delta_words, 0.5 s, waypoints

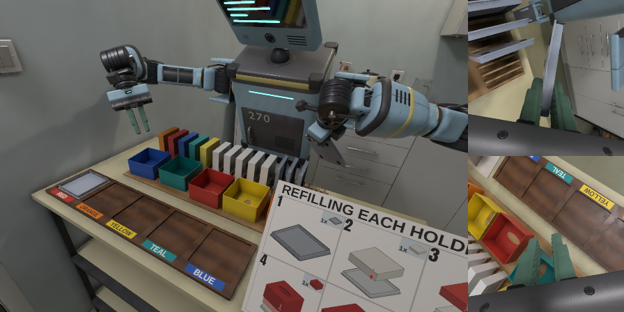R -262 267 620, 36 84 -40, -90 20 -40, 16. L 299 281 630, 29 76 58, 72 -57 39, 12. Base. Camera 1339, 3 49 87, 100 -5 0

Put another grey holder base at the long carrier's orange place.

R right 66 up 5 near 40 tipnear 6 cw 15 tipright 11 L left 34 up 8 near 8 tipnear 3 ccw 17 tipright 9 close 3 B500500500
